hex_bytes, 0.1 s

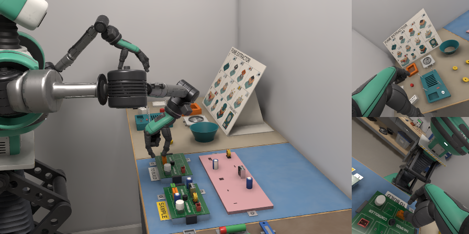R -81 563 1198, 1 100 0, -99 1 -15, 8, tips 15 30 124, 15 64 126, 7 43 73, -10 41 64, -22 40 57. L -191 389 1623, 0 100 0, -95 0 -32, 96, tips 15 12 123, 21 -106 124, 4 -106 125, -13 -107 122, -28 -104 102. Base. Camera 622, -1 35 94, 100 4 0

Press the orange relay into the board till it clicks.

800803812800800800E6C7FC7F18028008008008008008008017F480B7FE7FF812800800800800800800000800800800800800800800800800800800800800800800800800800
